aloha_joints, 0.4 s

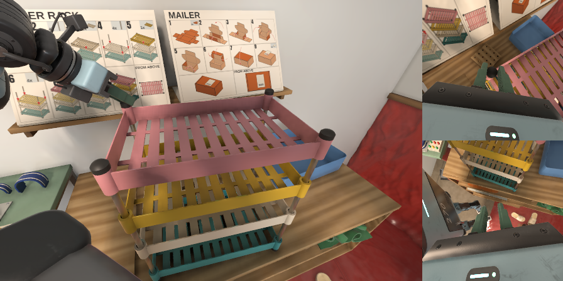R joints 99 48 -29 138 -65 96 20, 297 -147 459, 15 55 -82, 96 -27 0, 24. L joints 105 89 -47 129 -94 85 38, 423 404 472, 70 -3 -71, -4 -100 0, 23. Torso joints 455. Base. Head 27 36. Camera 162 40 636, 72 37 -59, 45 -89 0
[1.841, 1.548, -0.815, 2.252, -1.637, 1.476, 0.672, 0.21, 1.735, 0.837, -0.507, 2.404, -1.133, 1.684, 0.349, 0.22, 0.455, 0.000, 0.000, 0.000, 0.470, 0.627]

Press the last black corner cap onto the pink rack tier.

[1.810, 1.577, -0.836, 2.271, -1.655, 1.424, 0.674, 0.00, 1.739, 0.831, -0.512, 2.400, -1.138, 1.686, 0.350, 0.22, 0.454, 0.000, 0.000, 0.000, 0.469, 0.628]
